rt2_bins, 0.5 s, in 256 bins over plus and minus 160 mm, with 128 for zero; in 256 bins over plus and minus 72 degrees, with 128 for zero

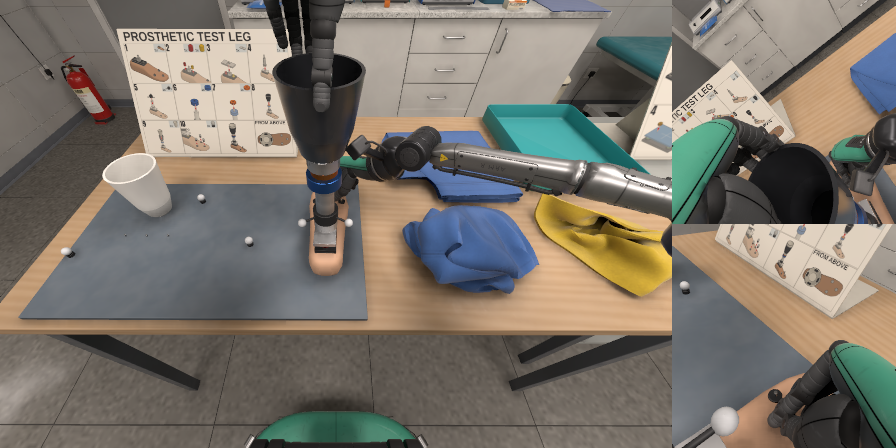R 544 17 858, -21 42 -88, 87 49 3, 0, tips 9 52 120, 18 47 124, 6 44 70, -10 40 62, -21 39 57. L 451 16 1150, 0 0 -100, -100 -4 0, 96, tips 15 10 124, 21 -102 125, 4 -99 125, -12 -97 121, -27 -97 106. Base. Head 0 42. Camera 145 0 1268, 64 0 -77, 0 -100 0

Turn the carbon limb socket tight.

0 128 128 128 128 128 128 255 128 128 128 128 128 128 128 128 129 128 128 129 128 128 129 126 128 128 127 129 31 48 126 125 128 128 132 129 128 131 128 128 130 128 128 129 128 128 128 128 128 128
